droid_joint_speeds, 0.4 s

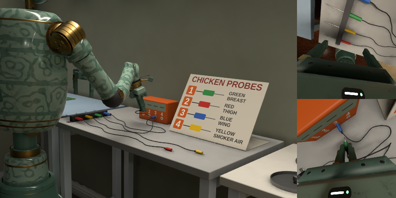R joints 38 11 -27 88 53 -125 92, 553 -199 83, 30 -14 -94, -42 -91 0, 12. L joints 90 27 -98 109 112 -98 113, 404 79 152, 0 1 -100, 0 -100 -1, 110. Torso joints 380. Base. Camera -872 -1364 461, 77 61 -17, 62 -78 1

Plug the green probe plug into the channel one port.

[0.32, -0.19, -0.34, -0.61, -0.13, 0.64, -0.67, 1.00, 0.00, 0.00, 0.00, 0.00, 0.00, 0.00, 0.00, 0.00, 0.000, 0.000, 0.000, 0.000]
